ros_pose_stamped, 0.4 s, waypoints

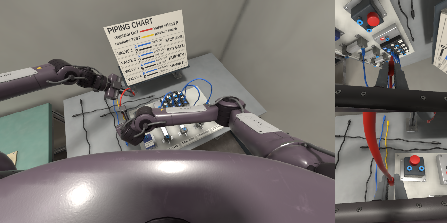R 362 201 997, 55 37 -75, 52 -86 -4, 11. L 499 192 1051, 14 -70 -70, 96 -8 27, 11. Base. Head 0 62. Camera 120 4 1566, 47 0 -88, 0 -100 0
right_pose: {position: {x: 0.3620, y: 0.2010, z: 0.9972}, orientation: {x: -0.903, y: -0.245, z: -0.335, w: 0.112}}
right_gripper: {position: 0.0114}
left_pose: {position: {x: 0.4993, y: 0.1922, z: 1.0505}, orientation: {x: 0.714, y: 0.585, z: -0.180, w: 0.339}}
left_gripper: {position: 0.0109}
base: {forward: 0.0000, left: 0.0000, turn_left: 0.000}
head: {pan: 0.001, tilt: 1.081}

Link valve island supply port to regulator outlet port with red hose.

right_pose: {position: {x: 0.4085, y: 0.1432, z: 1.0062}, orientation: {x: -0.920, y: -0.090, z: -0.379, w: 0.039}}
right_gripper: {position: 0.0000}
left_pose: {position: {x: 0.5172, y: 0.0863, z: 0.9995}, orientation: {x: 0.753, y: 0.535, z: -0.299, w: 0.240}}
left_gripper: {position: 0.0005}
base: {forward: 0.0000, left: -0.0001, turn_left: 0.000}
head: {pan: -0.001, tilt: 1.082}
